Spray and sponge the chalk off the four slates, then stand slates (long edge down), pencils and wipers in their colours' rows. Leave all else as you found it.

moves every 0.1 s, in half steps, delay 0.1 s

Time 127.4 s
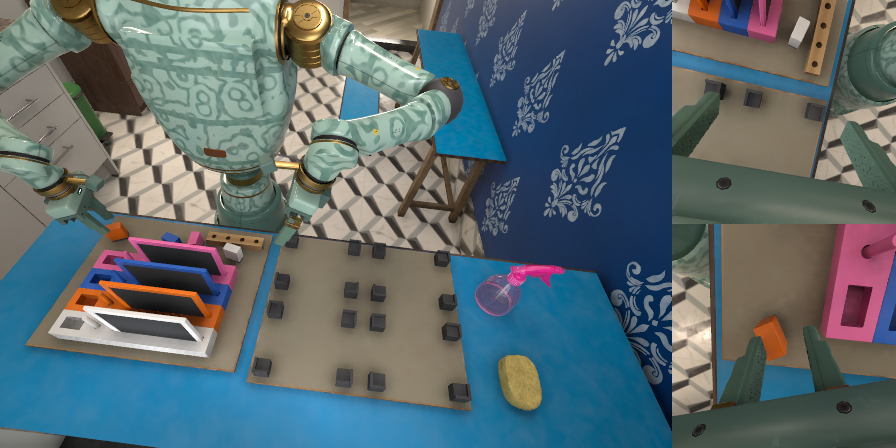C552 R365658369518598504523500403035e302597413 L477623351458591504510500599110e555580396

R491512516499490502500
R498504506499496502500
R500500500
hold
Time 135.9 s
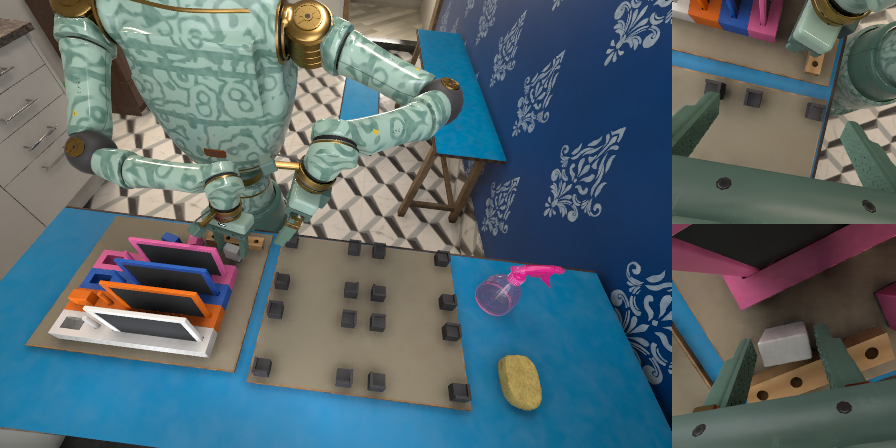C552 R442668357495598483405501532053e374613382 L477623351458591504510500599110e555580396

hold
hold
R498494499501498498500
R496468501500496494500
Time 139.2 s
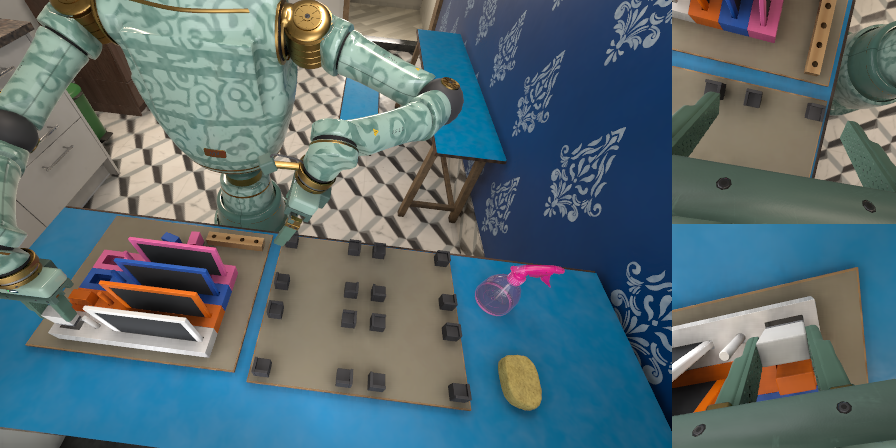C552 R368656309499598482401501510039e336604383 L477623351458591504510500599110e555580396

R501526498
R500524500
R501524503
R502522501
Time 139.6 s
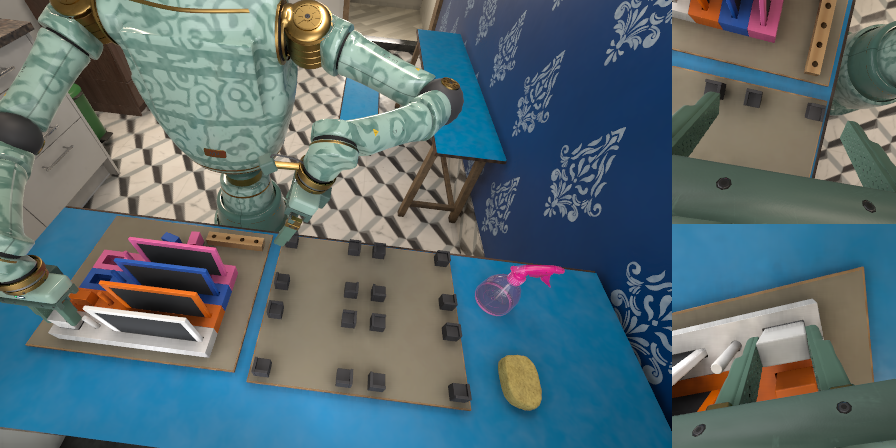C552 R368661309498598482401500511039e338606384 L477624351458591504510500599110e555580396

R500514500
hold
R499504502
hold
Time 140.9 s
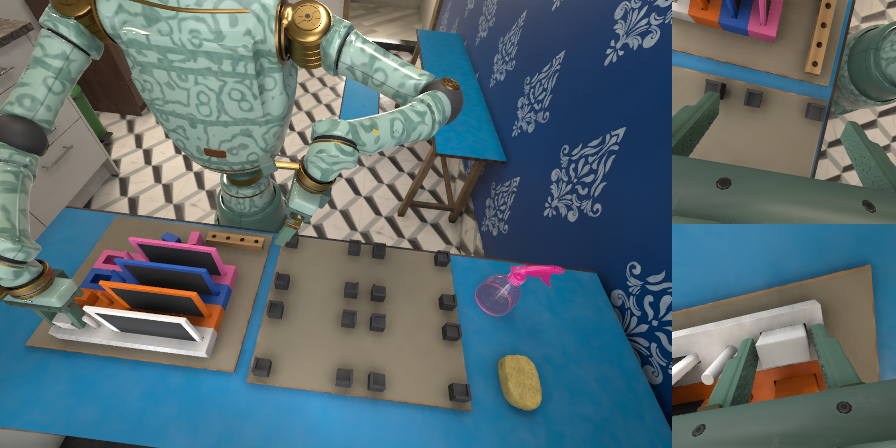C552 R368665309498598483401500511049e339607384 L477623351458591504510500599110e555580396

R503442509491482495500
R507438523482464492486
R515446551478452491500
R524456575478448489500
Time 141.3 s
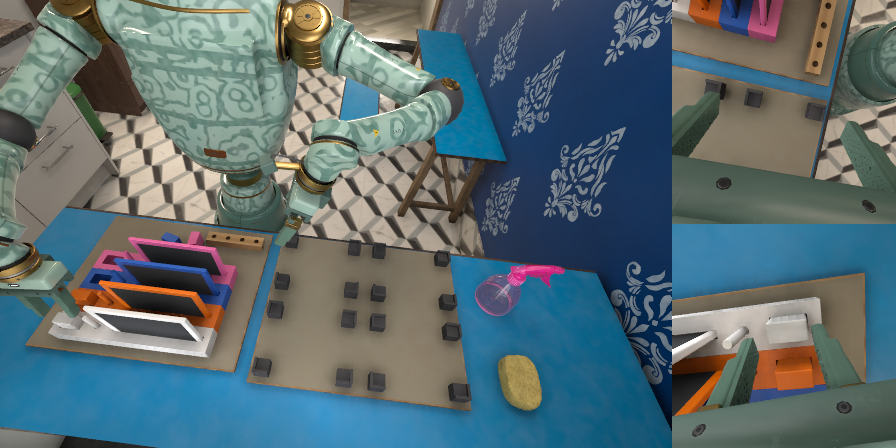C552 R369653311504597476400504498038e331605387 L477624351458591504510500599110e555580396

R533466586480450489500
R540478593482454490500
R545490594484456491500
R550502594488458492500
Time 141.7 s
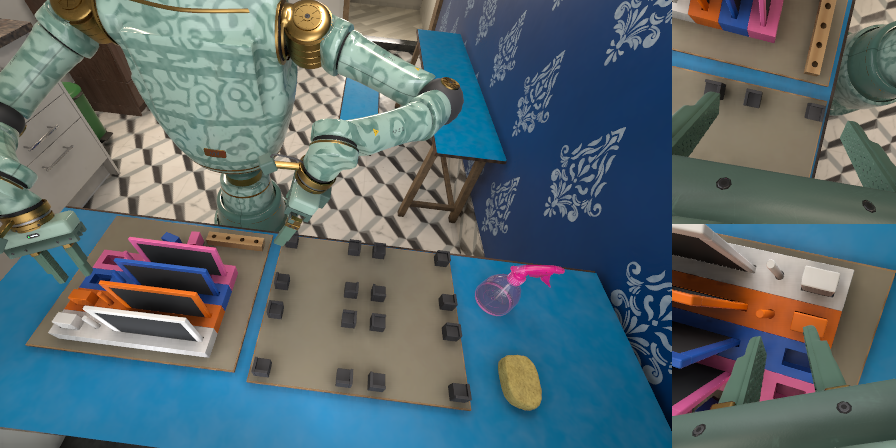C552 R375646329522591466408507462035e316607401 L477623351458591504510500599110e555580396

R557514590490458493500
R562522583490458493500
R567532578490458493500
R567540572491456495500
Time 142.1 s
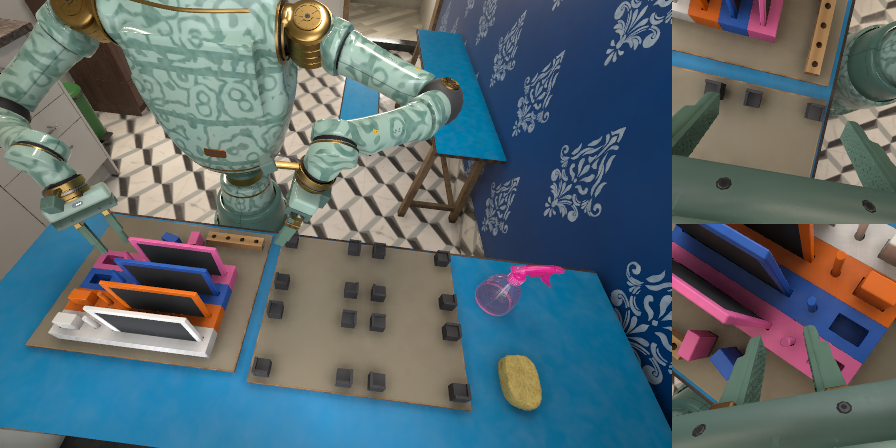C552 R388649350539586467427507432035e311613414 L477623351458591504510500599110e555580396

R566544561490452497500
R562542549490452499500
R543530531492462499500
R520516515494474500500
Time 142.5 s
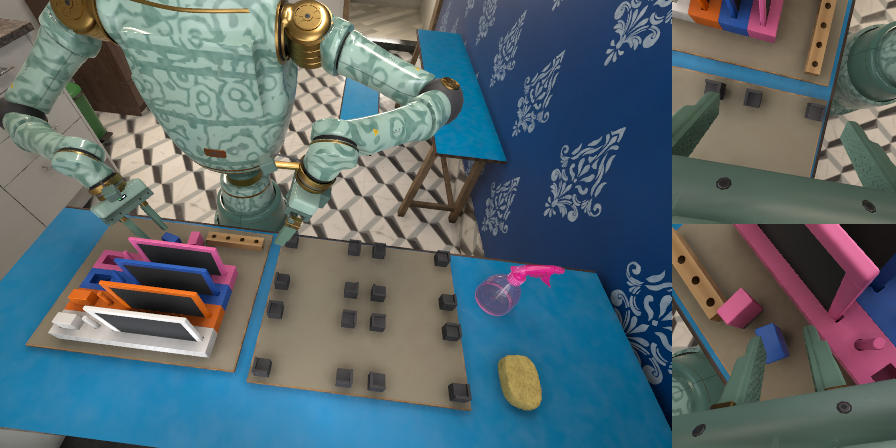C552 R401658363550583476455502411035e315618417 L477623351458591504510500599110e555580396

R506506506
R501502503500496500500
R500500500
hold
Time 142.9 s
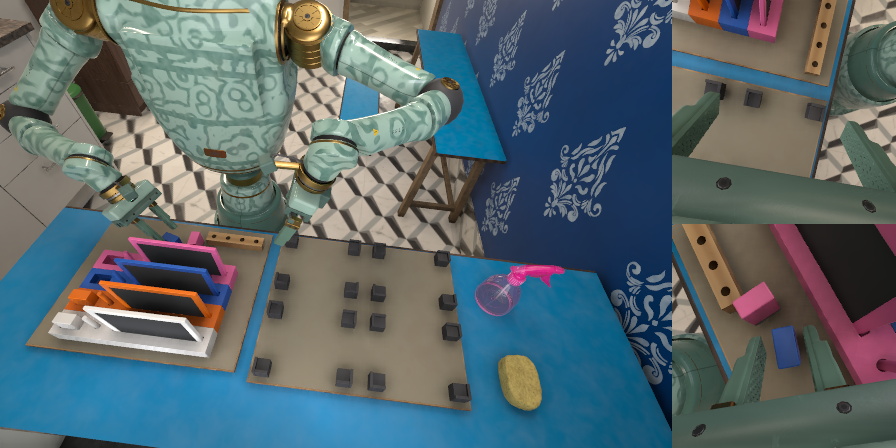C552 R403659364552583479462500407035e315618417 L477623351458591504510500599110e555580396

R500502500
R499520502500502500500
R498538506
R499536504
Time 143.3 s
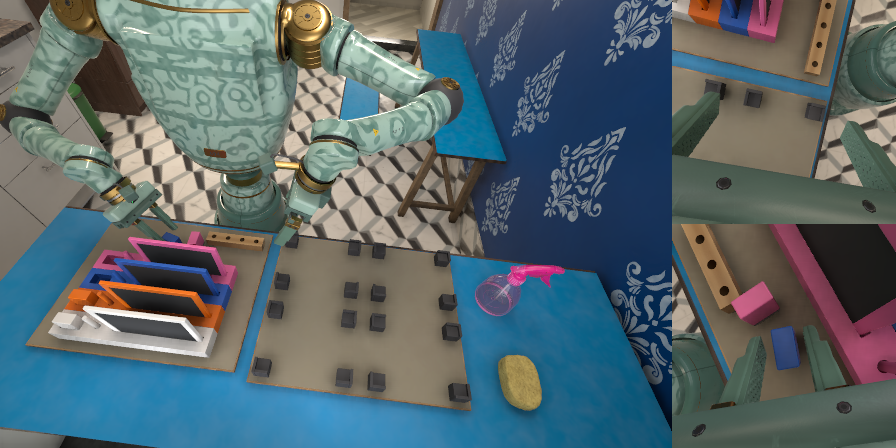C552 R403661364552583479462500407035e316619417 L477623351458591504510500599110e555580396

R499524502
R500510500
hold
R499500502
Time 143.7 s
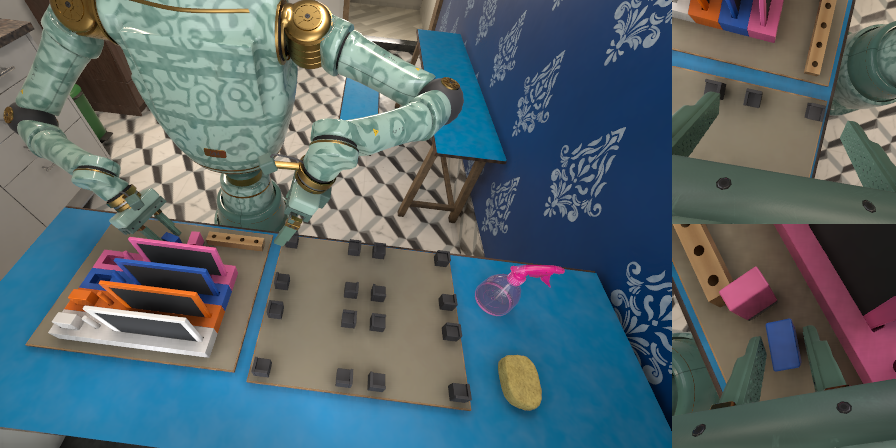C552 R403667364552583479462500408035e316621419 L477623351458591504510500599110e555580396

R499500502500500500482
hold
hold
hold
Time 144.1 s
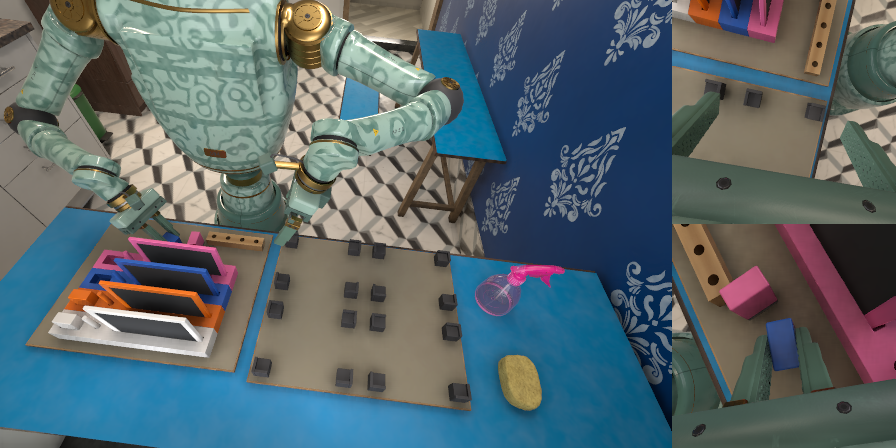C552 R402667364552583479462500408021e316621419 L477623351458591504510500599110e555580396

R500496500
R496476501500496500496
R487454500499490497500
R468438496499484496500e466462493
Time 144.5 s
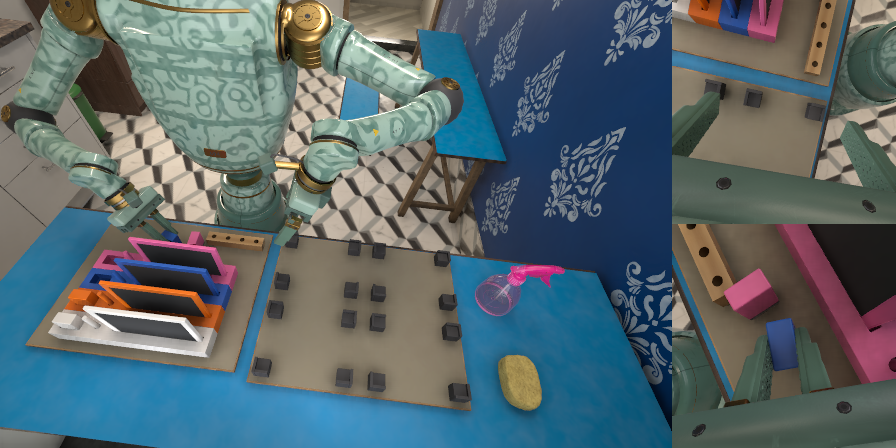C552 R402663364552583480464500407021e316620419 L477623351458591504510500599110e555580396

R448430492501478496500e458448495
R434432483501476496500
R426440474499480496500
R424458461501484496500
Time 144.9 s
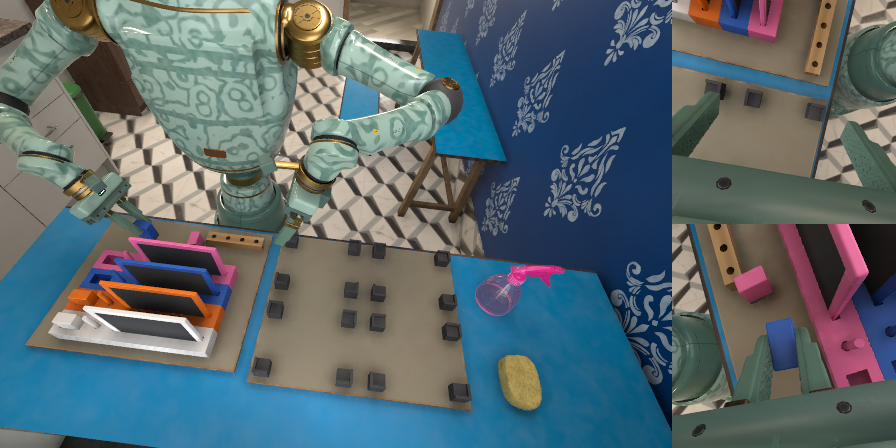C552 R390650361557581488478501402021e307610417 L477623351458591504510500599110e555580396

R425472446501486498500
R435492435500488500500
R446510426499492502500
R463532425499496504500
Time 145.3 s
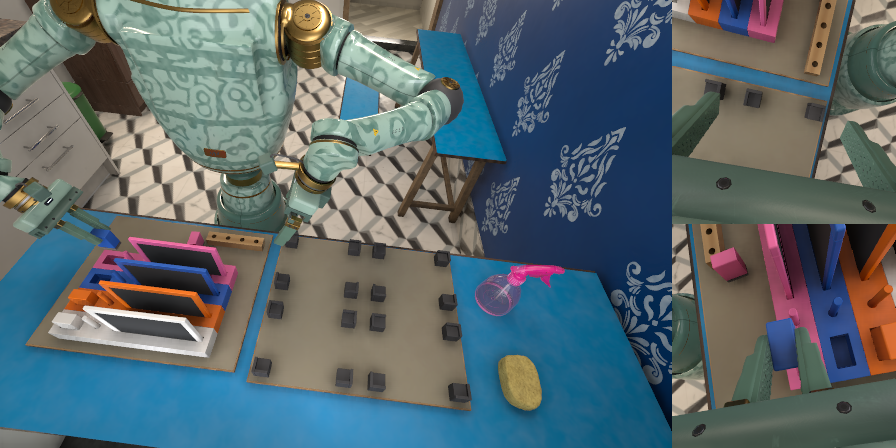C552 R374646347559581495489501401021e306603412 L477623351458591504510500599110e555580396

R478544432
R490544453498502506500
R496536473
R501520490
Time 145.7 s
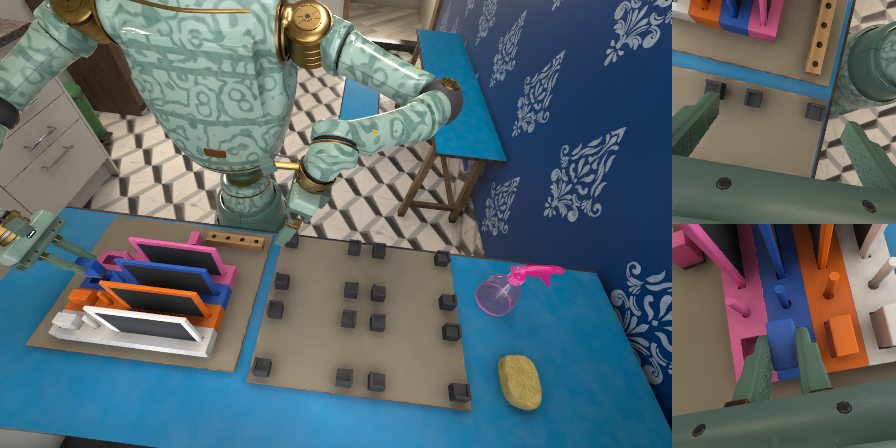C552 R371655335557582494489500401021e312607405 L477623351458591504510500599110e555580396

hold
hold
hold
R499508502499500502500
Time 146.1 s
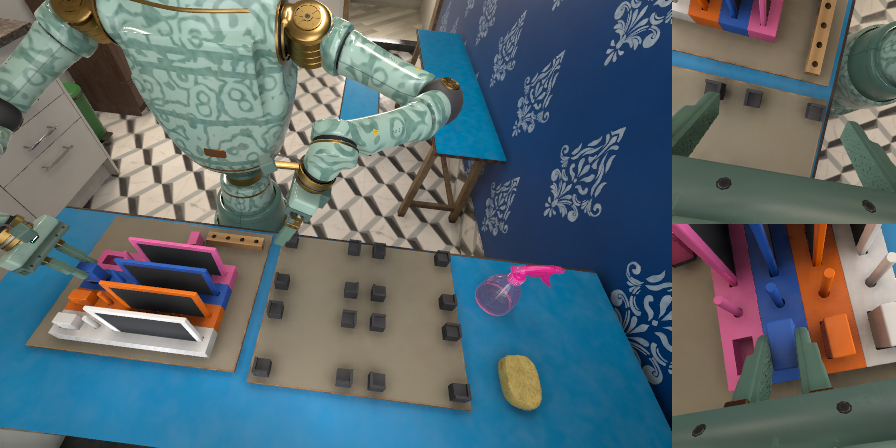C552 R371655335556582494489500401021e313607405 L477623351458591504510500599110e555580396

R501516504
R501522504
R499524502
R500524500
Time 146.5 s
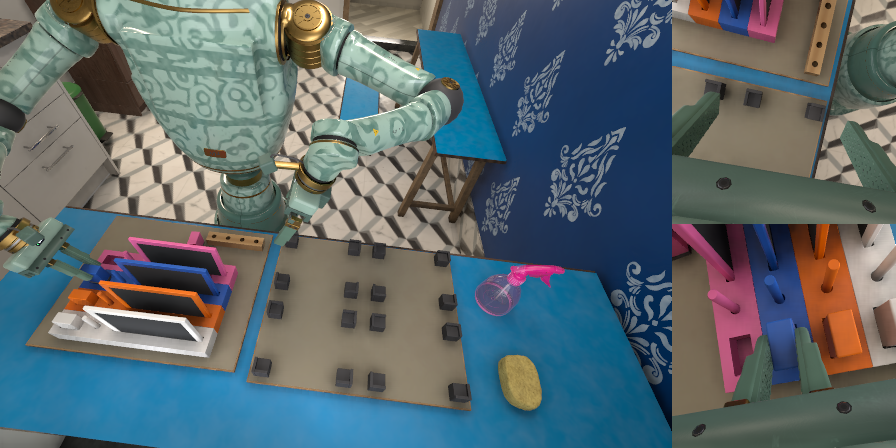C552 R371659336556583494489500401021e313608406 L477623351458591504510500599110e555580396

R500524500
R500514500
hold
hold
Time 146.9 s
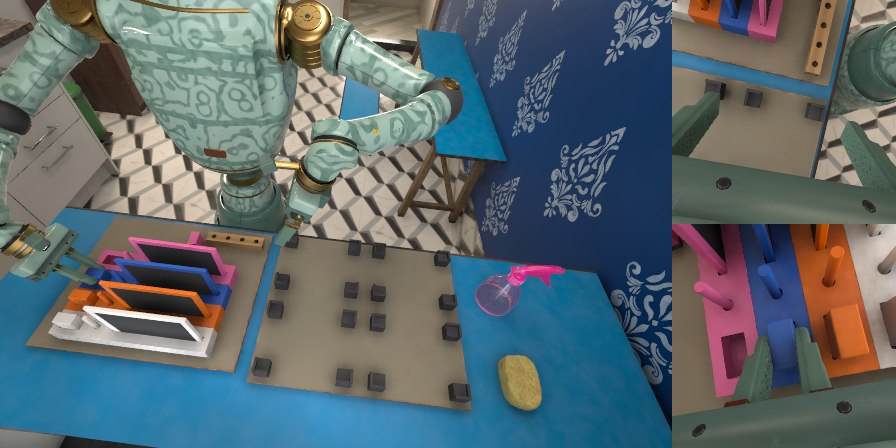C552 R371663335556583494489500401021e315610406 L477623351458591504510500599110e555580396

R499502502500500500513
hold
hold
R500498500
R500486500
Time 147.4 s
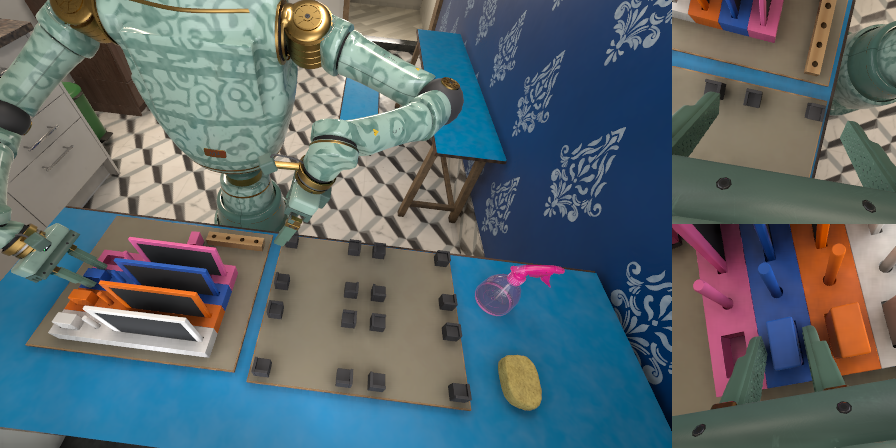C552 R371663336556583494489500401034e315610406 L477623351458591504510500599110e555580396

R500466500
R501448503502510501500
R503442509506528500500
R512444527510544501500
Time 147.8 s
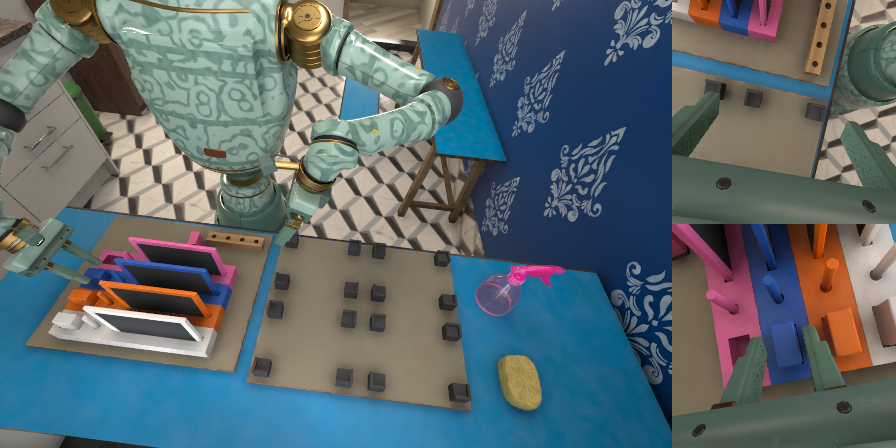C552 R371657336555583492486500401034e313608406 L477623351458591504510500599110e555580396

R525450546511556504500
R539464561511560506500
R555480564511560506500
R570494562513556506500
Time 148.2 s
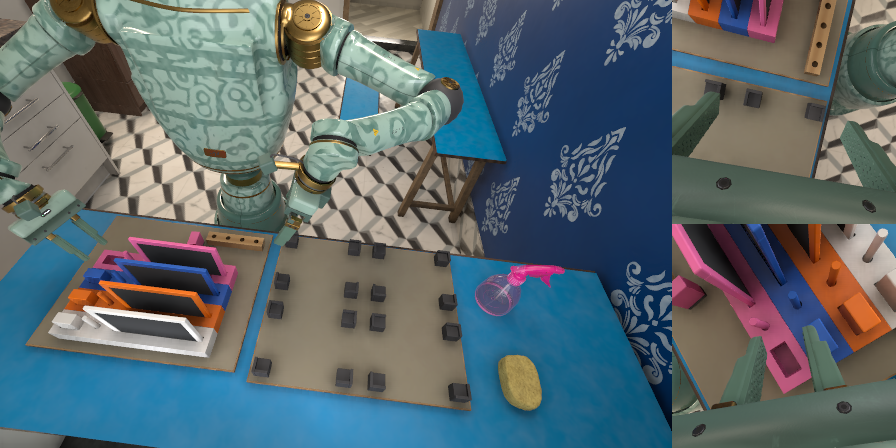C552 R376647345547586478450506414034e305602413 L477623351458591504510500599110e555580396

R578504557514552509500e538532468
R582512545513548511500
R585520538513548511500
R586528532513548511500
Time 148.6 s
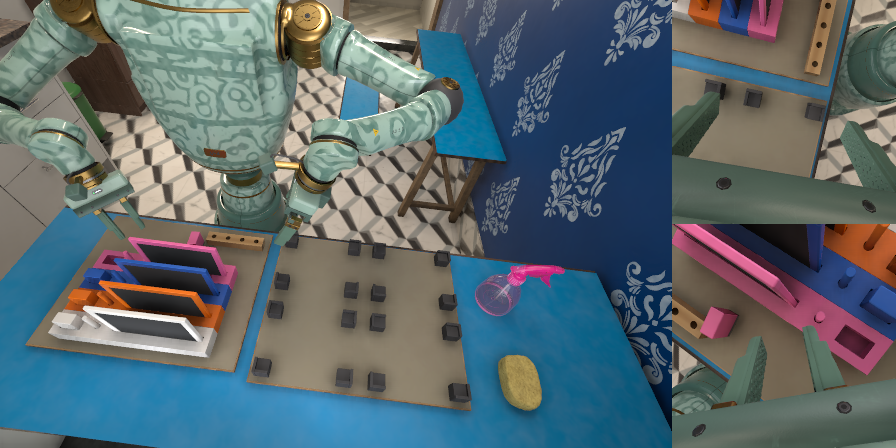C552 R394648358529591470418508443034e316610404 L477623351458591504510500599110e555580396

R588532526515548511500
R580532519517548514500
R565530514520550515500
R545524510519546512500
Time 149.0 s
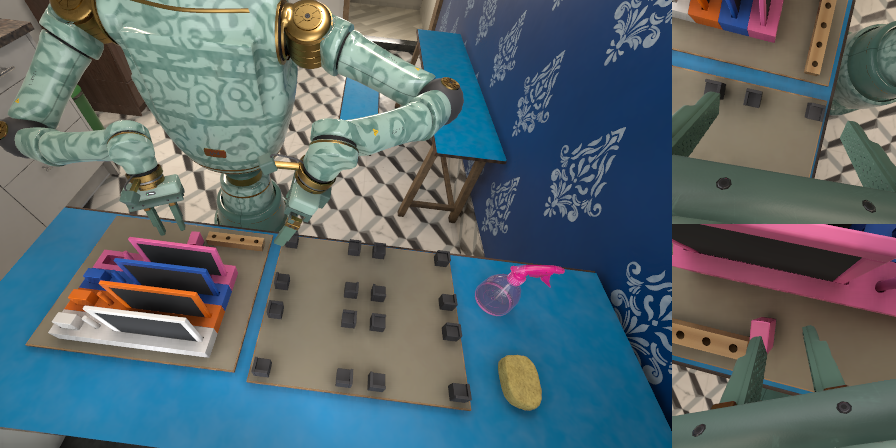C552 R410654363513596473404505472034e334615393 L477623351458591504510500599110e555580396

R525514506515534507500
R510504503508520502500
R501500503
hold
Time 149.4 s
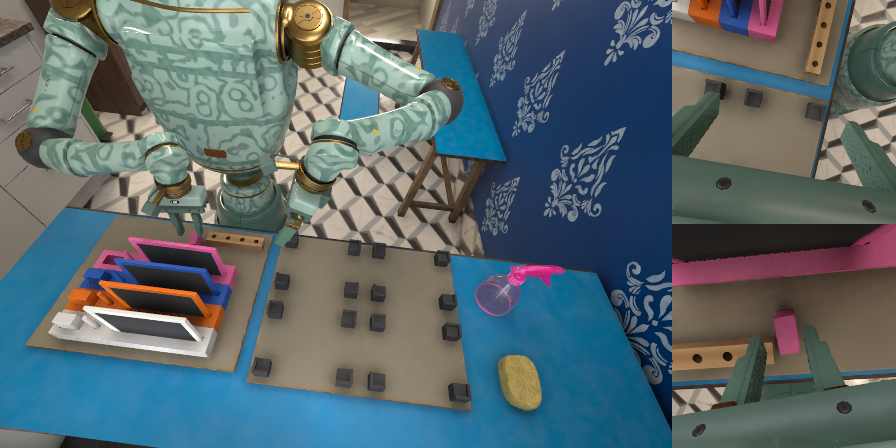C552 R417658364500598482400500498034e346615387 L477623351458591504510500599110e555580396

hold
hold
R497526501502504501500
R497548503501508498500
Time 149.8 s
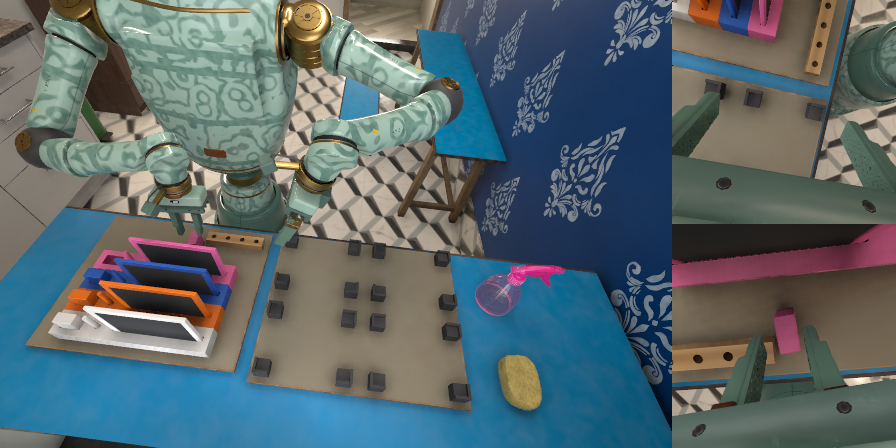C552 R417659364500598482400500499034e346615387 L477623351458591504510500599110e555580396

R499542504
R499524502500502500482
R500510500
hold
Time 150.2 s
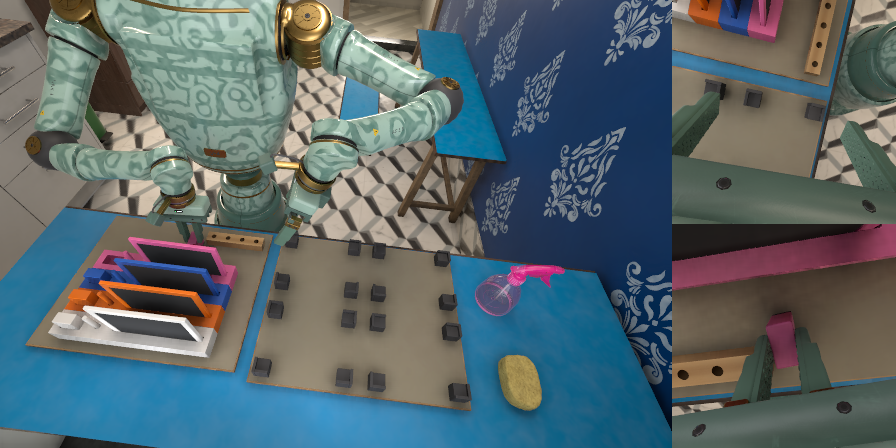C552 R416666365500599483400500503021e346619390 L477623351458591504510500599110e555580396

hold
R499502502501496498500
R499488502501486496500
R496472505502472494500e480494504
R489460507503454490500e465490505
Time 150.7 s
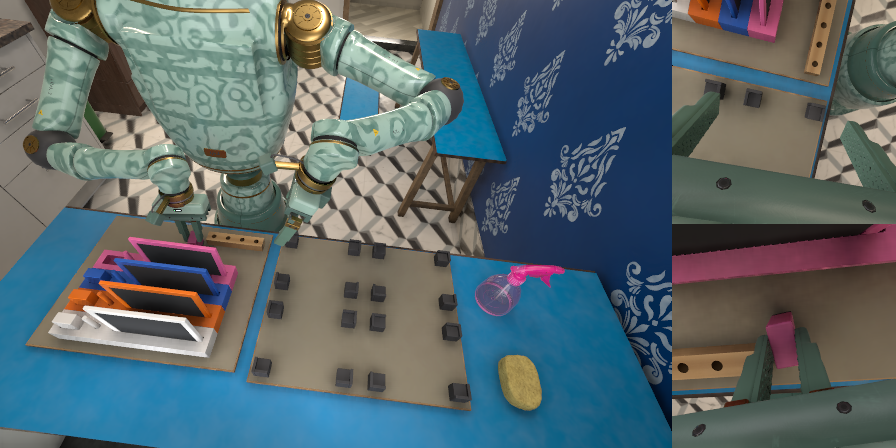C552 R416664365503599483400502495021e345618390 L477624351458591504510500599110e555580396

R482456509506440487500e451484507
R469456511508434488500e444478511
R456456511507434490500
R443458509507434492500
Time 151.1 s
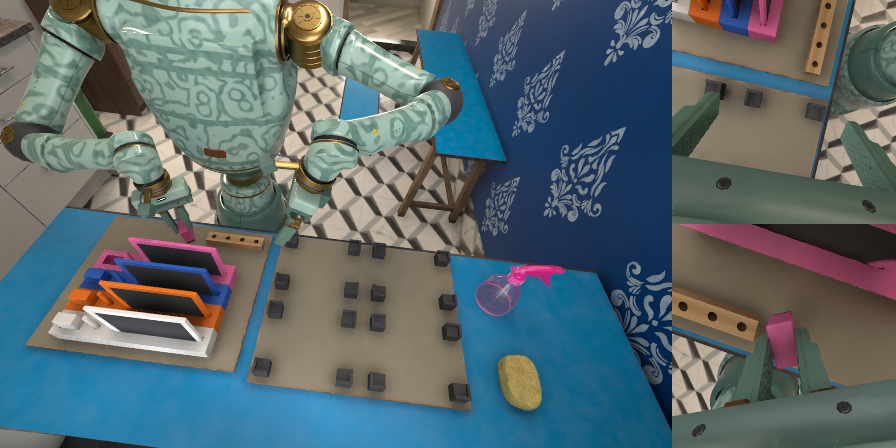C552 R410654367518598493416512448021e332614393 L477623351458591504510500599110e555580396

R429464505506432494500
R416474492506434496500
R408484479503436499500e451478528
R407498464497442501500
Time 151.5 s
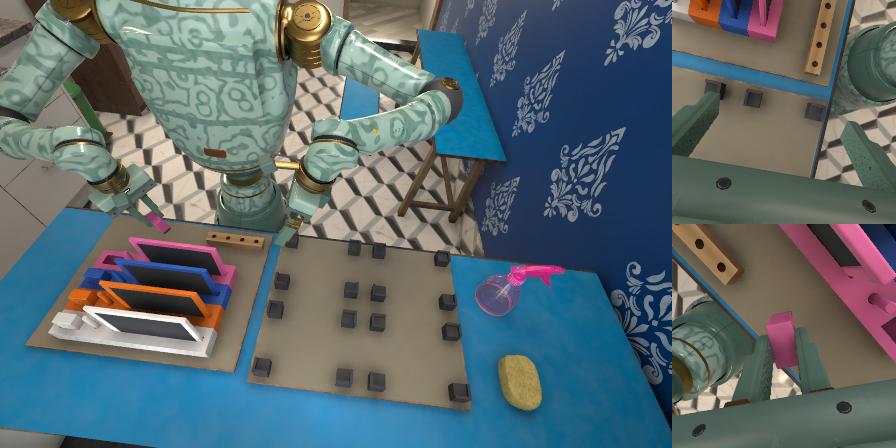C552 R392648365521597506450516415021e320607398 L477623351458591504510500599110e555580396

R408510454495448503500
R420520443488456505500
R434528439482462505500
R455526452480474504500
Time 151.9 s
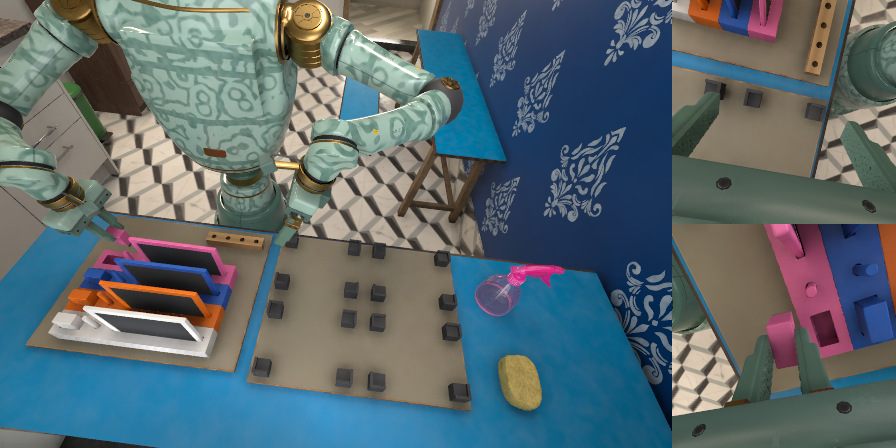C552 R377651355518598506479510403021e316606401 L477623351458591504510500599110e555580396

R476518469480484502500
R492510485487492500500
hold
hold
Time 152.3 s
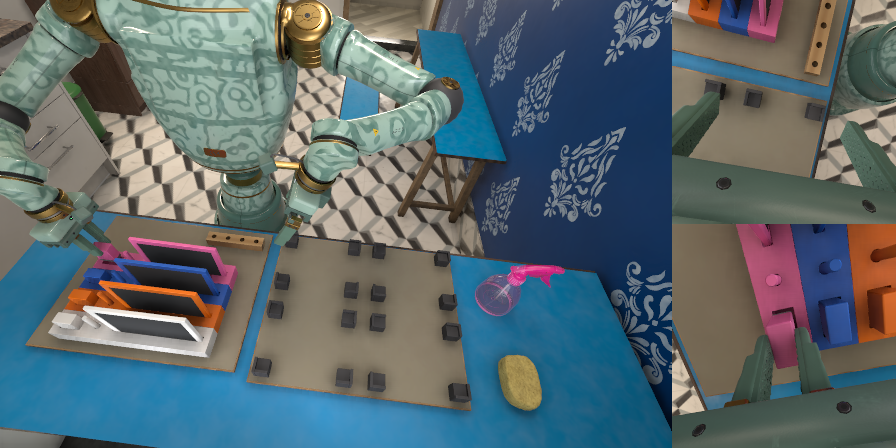C552 R372654349517599498489500401021e316609404 L477623351458591504510500599110e555580396

hold
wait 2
R499506502497502501500
R499514502
R501520503
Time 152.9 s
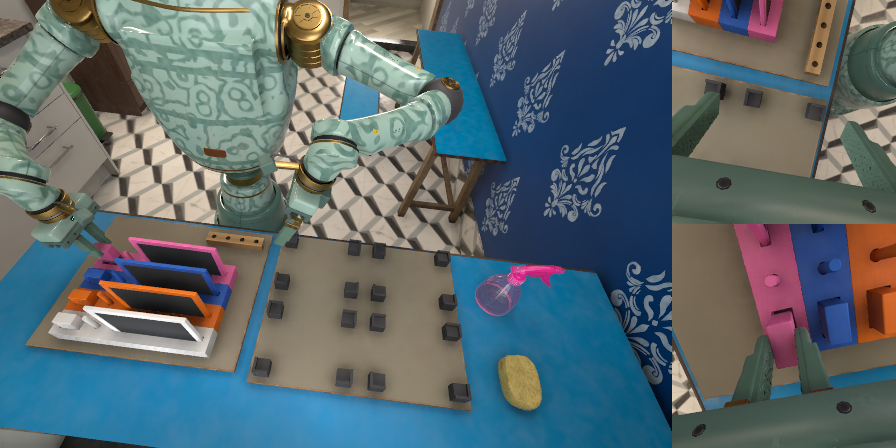C552 R372656349516599497488498401021e316610404 L477623351458591504510500599110e555580396

R502524501
R500526500e510520507
R500524500
R499514502
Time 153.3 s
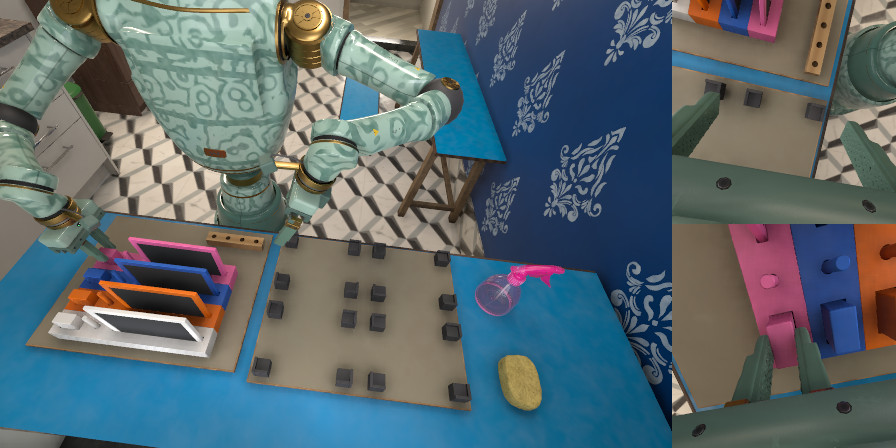C552 R372662349516599497488499401021e318614406 L477624351458591504510500599110e555580396

hold
hold
hold
R500500500500500500513
hold
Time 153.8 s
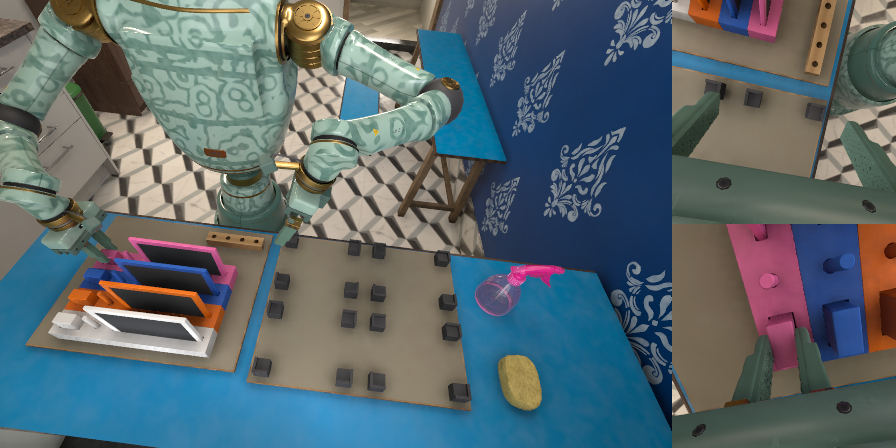C552 R372662349516599496488498401021e318614406 L477623351458591504510500599110e555580396

hold
hold
R499488502
R499468502
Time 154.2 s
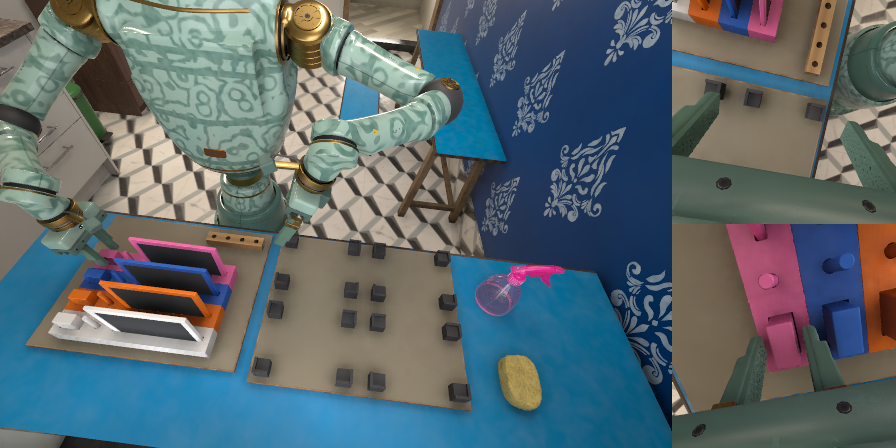C552 R372662349516599496488498401034e318614406 L477623351458591504510500599110e555580396

R498444508500500494500
R490426518498500487500
R485416529498498480500
R480414536500498481500
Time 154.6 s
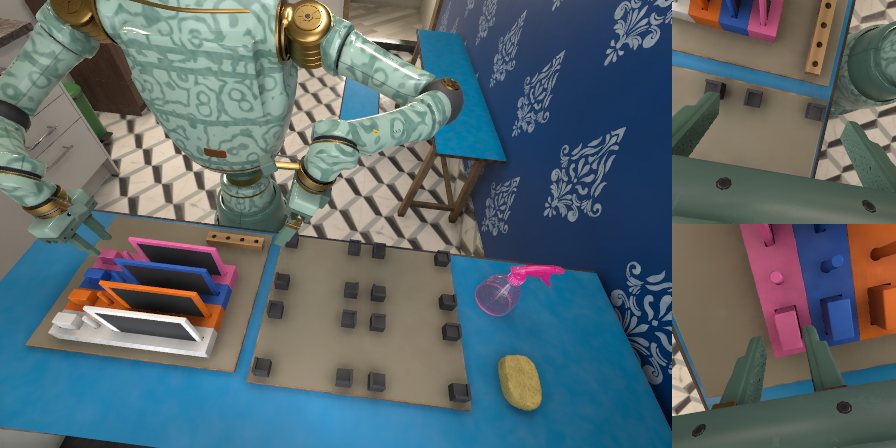C552 R371649351523597495488498401034e310607408 L477624351458591504510500599110e555580396

R476418541500500481540
R476422543500500479540
R480434538500500479540e464468547
R486452529499498483537
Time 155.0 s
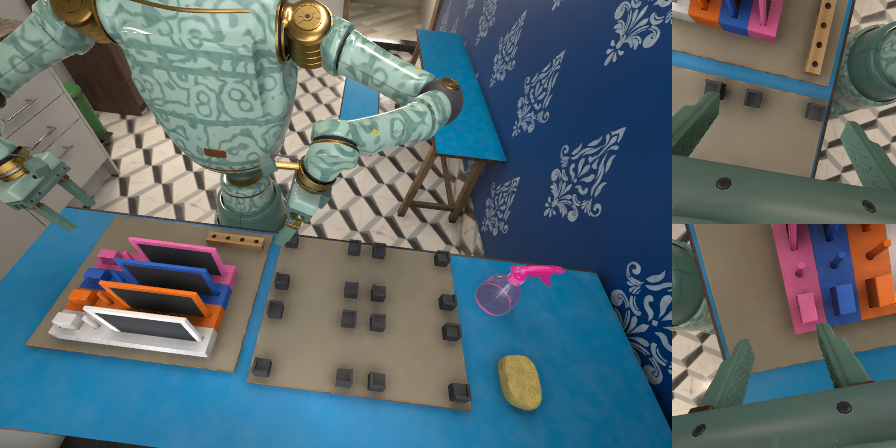C552 R366634359534594495489499401073e302599415 L477624351458591504510500599110e555580396

R492472518499498489500
R496488507501500496500
hold
R500500500
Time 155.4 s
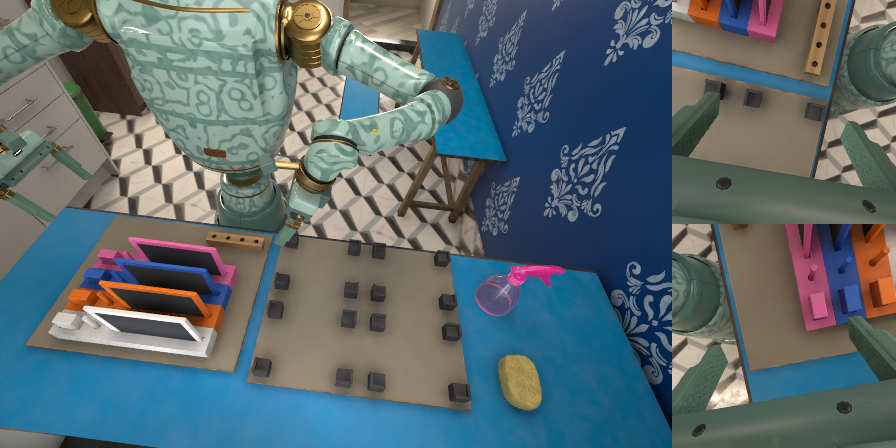C552 R364627363542591495489500401110e298596420 L477624351458591504510500599110e555580396

hold
hold
hold
hold
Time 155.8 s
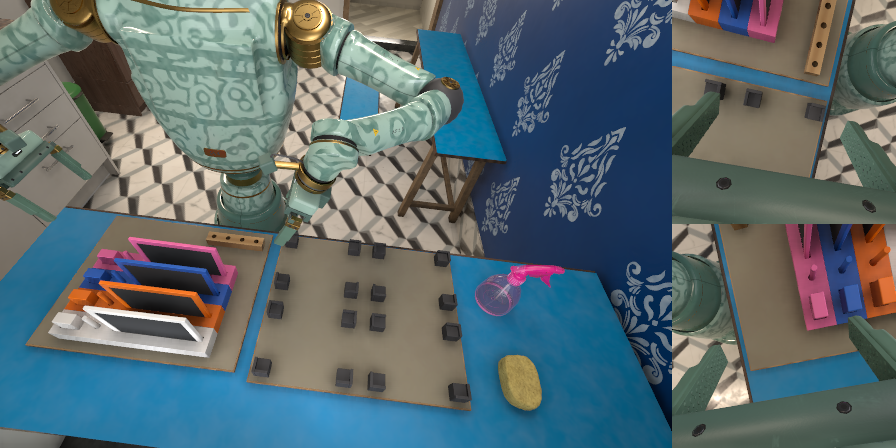C552 R364627363542591495489500401110e298596420 L477623351458591504510500599110e555580396

hold
hold
hold
hold
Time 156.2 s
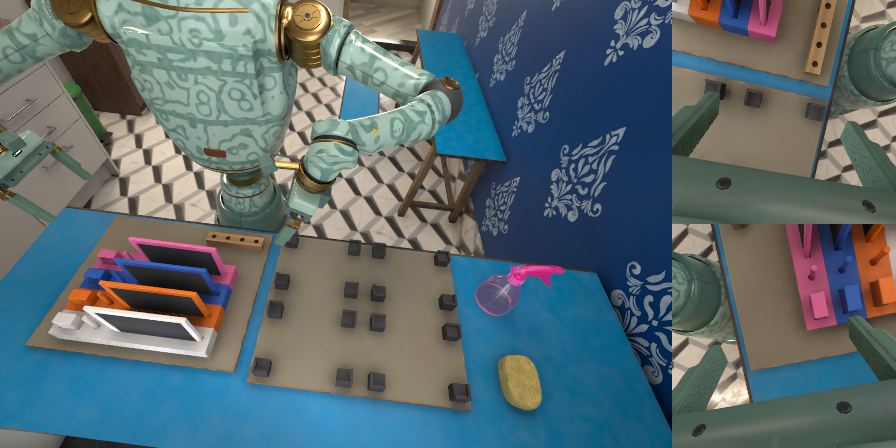C552 R364627363542591496489500401110e298596420 L477623351458591504510500599110e555580396

done
